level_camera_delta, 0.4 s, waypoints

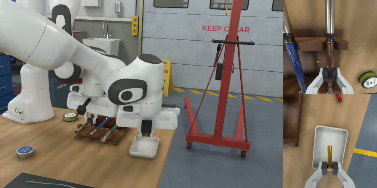R 32 372 787, 1 96 29, 100 0 -4, 11. L -184 391 926, -9 99 -6, -97 -7 24, 8. Camera 1241, 1 28 96, 100 -4 0

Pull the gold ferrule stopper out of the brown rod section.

R500500500500500500489 L500500500499500500528
